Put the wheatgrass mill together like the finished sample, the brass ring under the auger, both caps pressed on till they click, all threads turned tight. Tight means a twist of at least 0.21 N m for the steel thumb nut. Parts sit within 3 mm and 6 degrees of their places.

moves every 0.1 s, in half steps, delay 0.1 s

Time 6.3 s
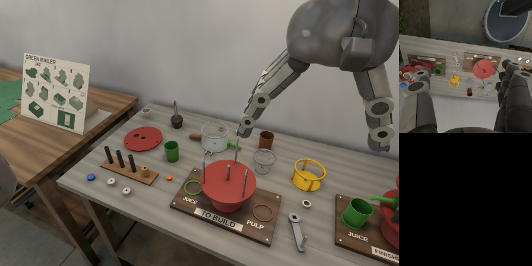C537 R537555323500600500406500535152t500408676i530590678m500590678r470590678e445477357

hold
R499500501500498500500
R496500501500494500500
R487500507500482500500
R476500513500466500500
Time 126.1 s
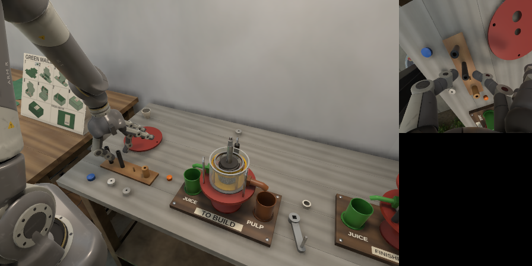C537 R422645411505600504577493564030t500472675i530624657m500525678r470625657e421499346

Rt500504500m500496500
Rt500504500m500496500
Rt500504500m500496500
Rt500504500m500496500
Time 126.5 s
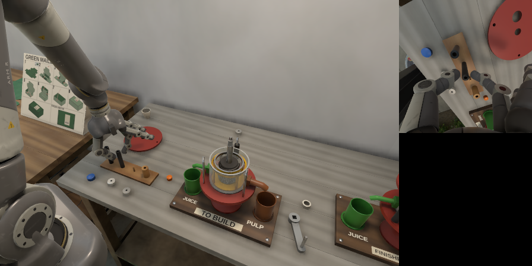C537 R422645411505600504577493564020t500477675i530624657m500520678r470625657e421499346

Rt500504500m500496500
Rt500504500m500496500
Rt500504500m500496500
Rt500504500m500496500
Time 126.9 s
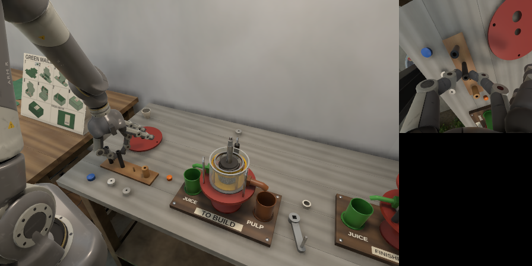C537 R422645411505600504577493564013t500481675i530624657m500517678r470625657e421499346

Rt500503499i500499501m500494498r500499501
Rt500507497i500494505m500486494r500495504
Rt500512495i500493506m500480491r500492507
Ri500492506r500493506
Rt500513495i500492506m500481492r500492506
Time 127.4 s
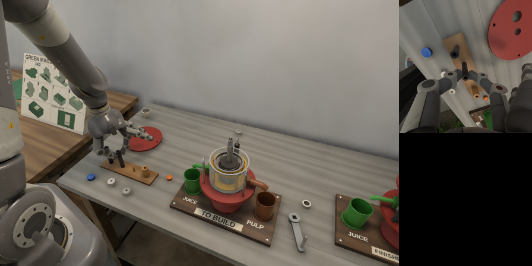C537 R422645411505600504577493564009t500482675i530620661m500515677r470620661e421499346

Ri500492506r500491506
Ri500492505r500493505
Rt500512495i500492505r500492505
Ri500492505r500492505
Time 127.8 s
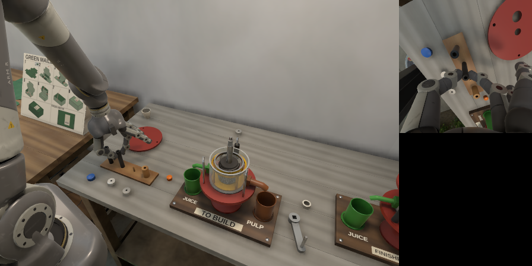C537 R422645411505600504577493564009t500482675i530609669m500515677r470610669e421499346

R500496500i500492505
R500488500i500492504r500495503
R501466499i500493504r500496502
R503438497i500494503
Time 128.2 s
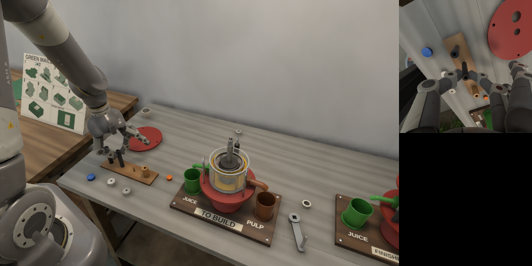C537 R422644411505600504577493564009t500482675i530601674m500515677r470603673e420499345

R516414490
R535402482500502500500r500498501
R555400470500504500500
R573404460
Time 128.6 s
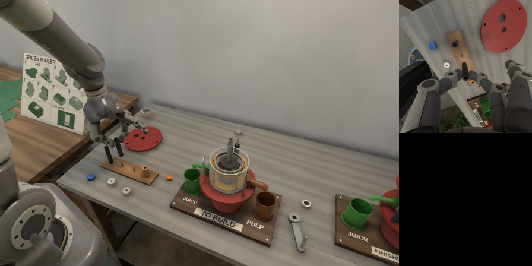C537 R425627409505600505577493563009t500482675i530595676m500515677r470599675e418494330

R583410453497504500500
R589412450497506500500
R592414450
R592416450499504499500
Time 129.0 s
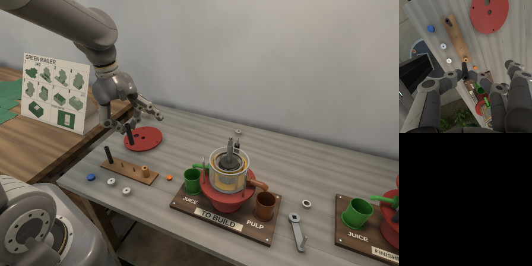C537 R442606399505600505579493561009t500482675i530595676m500515677r470598675e413492312

R596424449499506499500
R602438443497506500500
R607458440497506500500
R610480440497506500500
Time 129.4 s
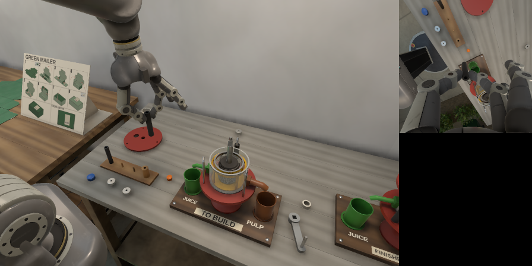C537 R463589388505600505581493558009t500482675i530595676m500515677r470598675e410492303

R612494439499506499500
R610500440499506499500
R609500439
R610502440499506499500
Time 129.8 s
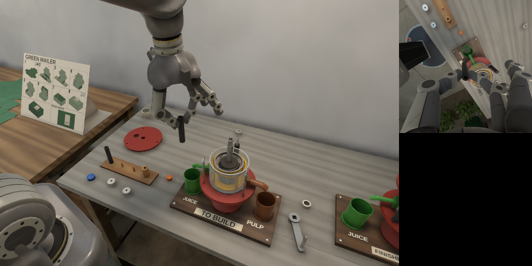C537 R487587374505600504583494555009t500482675i530595676m500515677r470598675e413492307

R610502440499506499500
R607500440499506499500
R597500445
R580500456500504497500
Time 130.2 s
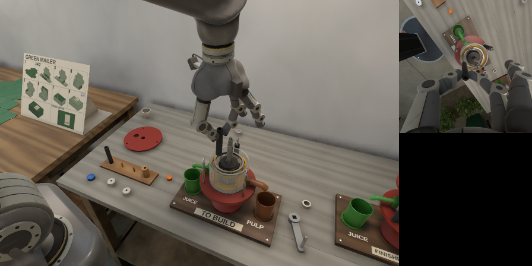C537 R514587360504600504586494551009t500482675i530595676m500515677r470598675e426493317

R556502469
R531504483
R513508493499502499500
R503514497
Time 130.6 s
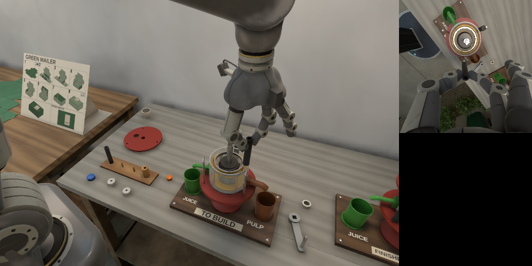C537 R524587354505600504586494550009t500482675i530595676m500515677r470598675e430494319

R500514500
hold
hold
hold
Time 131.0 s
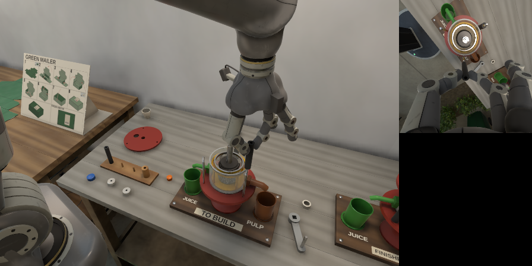C537 R525590353505600503587494549009t500482675i530595676m500515677r470598675e431494320

R500502500
R501504501
R501508501
R500510500
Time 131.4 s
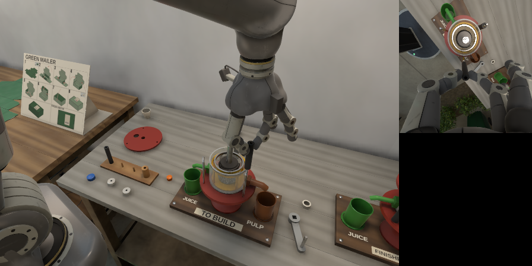C537 R525590354506600503587494549009t500482675i530595676m500515677r470598675e431494320

R500510500
R500508500
R500508500
R500508500
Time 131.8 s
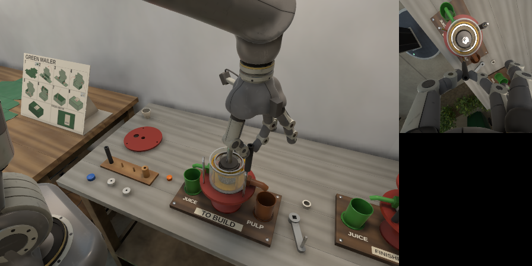C537 R525592354506600503587494549009t500482675i530595676m500515677r470598675e432494321

R500506500
hold
hold
hold
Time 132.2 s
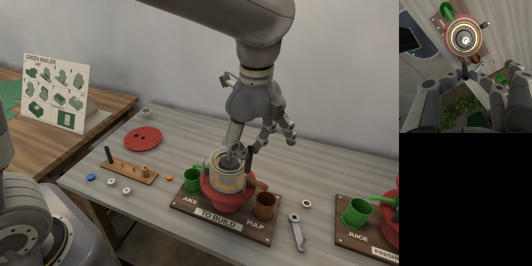C537 R525593354506600503587494549009t500482675i530595676m500515677r470598675e432494321

R500506500
R500514500
R500530500
R500542500
R500548500
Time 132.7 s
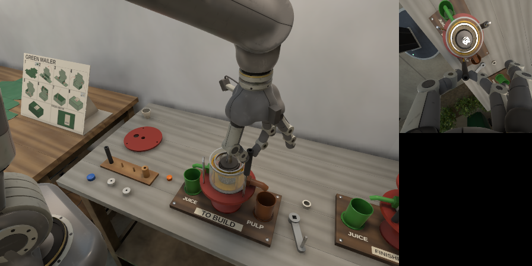C537 R525597354506600503587494549009t500482675i530595676m500515677r470598675e433495322

R499550499
R500550500501500499500
R500550500
R500548500
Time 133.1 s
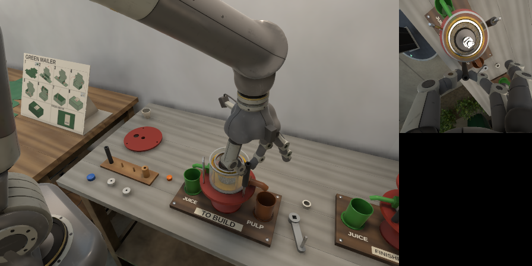C537 R525608354506600503587494549009t500482675i530595676m500515677r470598675e436496324

R499544499
R499534499
R500520500t500509496m500486494r500499500
Rt500503499m500495498
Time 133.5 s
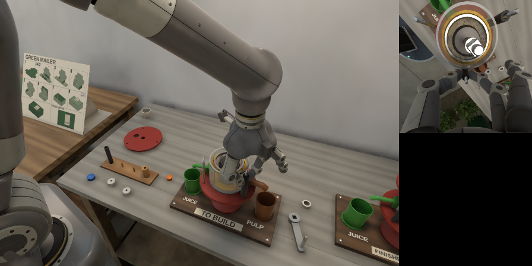C537 R525618354506600503587493549009t500482675i530595676m500515677r470598675e440497327

Rt500499500m500501500r500501500
Rt500498500m500502500r500501500
R500500500t500497500m500503500
Rt500496500m500504500
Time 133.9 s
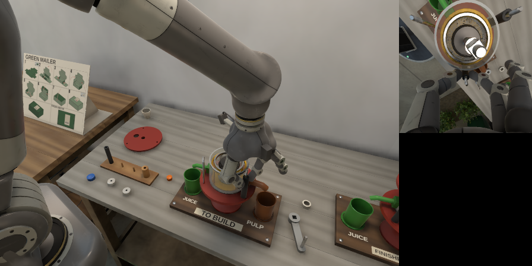C537 R525618354506600504587493549014t500480676i530595676m500517678r470599675e440497327

Rt500493500i500514492m500506500r500512492
Ri500519489m500506500r500519488
Rt500496500i500520488r500520487
Ri500517488r500514489
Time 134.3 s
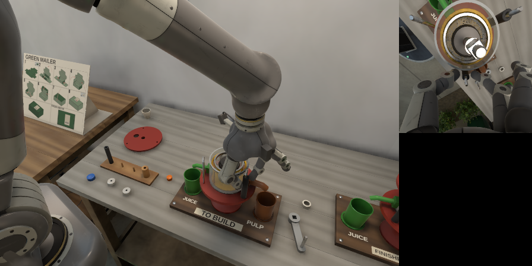C537 R525619354506600504587493549026t500474676i530609668m500523678r470613667e440497327

Ri500511491r500508493
Ri500507494
Rr500503497
Rr500503497
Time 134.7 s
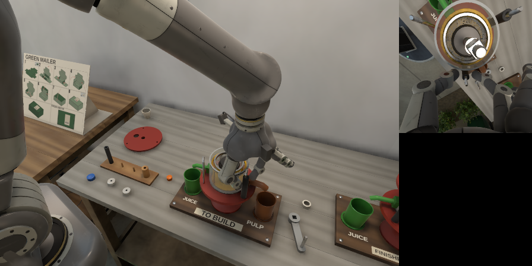C537 R525619354506600504587493549028t500473676i530624658m500525678r470619662e440497327

Ri500501499
Rr500506494
R500492500
R500480500
R500454500
R500428500t500498500m500502500
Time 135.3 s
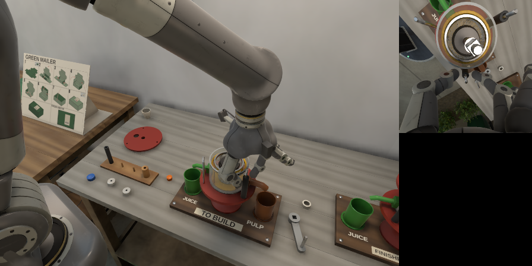C537 R525615354506600503587493549028t500473676i530624657m500525678r470619662e439497326

R496408501
R489400506500498500500
R468410518499494501500
R444430531499490501500
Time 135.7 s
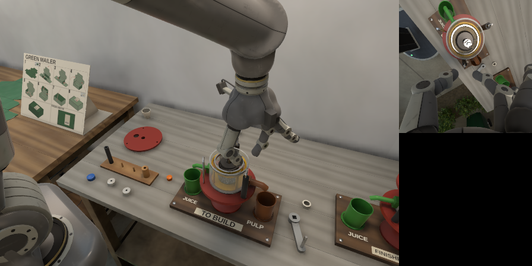C537 R523595355507600504586492550031t500472676i530624657m500526678r470619662e432494321

R421456545499488501500
R403480555499486501500
R397496558499484501500
R394500561501484501500
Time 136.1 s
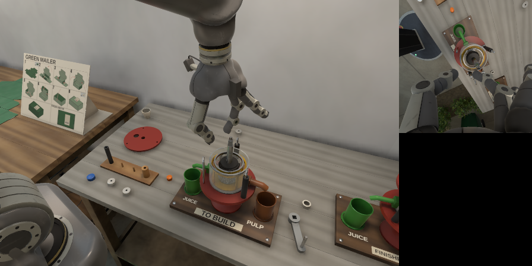C537 R502587367506600504580493560032t500472676i530624657m500526678r470619662e418492311

R393500560501484501500
R394500558499482501500
R394500558499482501500
R394500561500484503500
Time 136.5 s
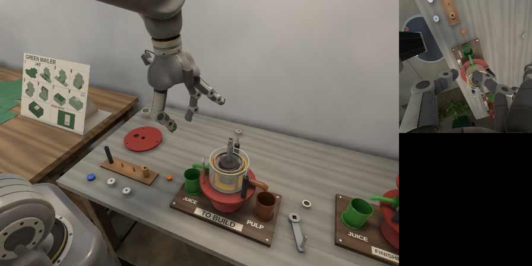C537 R481587378506600504573493568032t500472676i530624657m500526678r470619662e413492306

R393502560501484501500
R393504560501484501500
R393512560500484503500
R396526560500484503500
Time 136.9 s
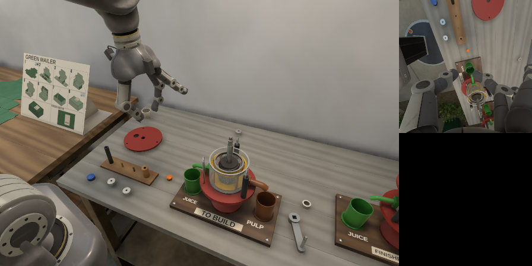C537 R457588391505600505564493577032t500472676i530624657m500526678r470619662e410492303

R400546558501484501500
R401562554501484501500
R405572553501486501500
R410578551503486503500
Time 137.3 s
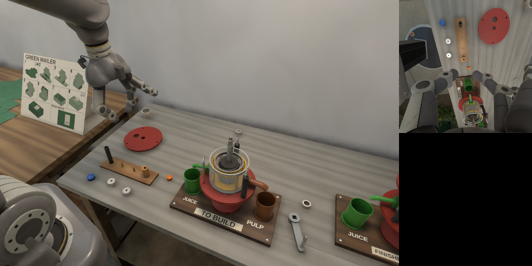C537 R432601405505600505553494584032t500471676i530624657m500526678r470619662e413492313

R411582550503486503500
R415584548501486501500
R431586541501488501500
R449586531503492503500
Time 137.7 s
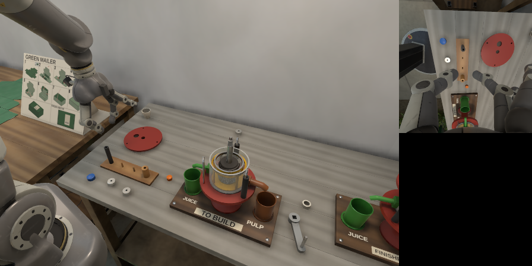C537 R416617414504600505545494589032t500471676i530624657m500526678r470619662e416493326

R473574516
R490560507
R500538503
R503518500e494502511
